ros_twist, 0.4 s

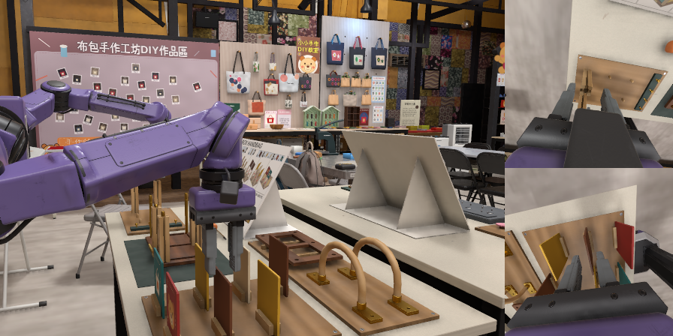R 397 -493 122, 0 0 -100, -99 11 0, 30. L 535 392 137, 0 0 -100, -11 -99 0, 50. Base. Camera 143 -1082 363, 46 88 -14, 89 -46 0

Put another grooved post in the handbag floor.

right_twist: {linear: {x: 0.000, y: 0.000, z: 0.000}, angular: {x: 0.00, y: 0.00, z: 0.00}}
right_gripper: {position: 0.030}
left_twist: {linear: {x: 0.000, y: 0.001, z: -0.012}, angular: {x: 0.00, y: 0.00, z: 0.00}}
left_gripper: {position: 0.050}
cmd_vel: {linear: {x: 0.000, y: 0.000}, angular: {z: 0.000}}
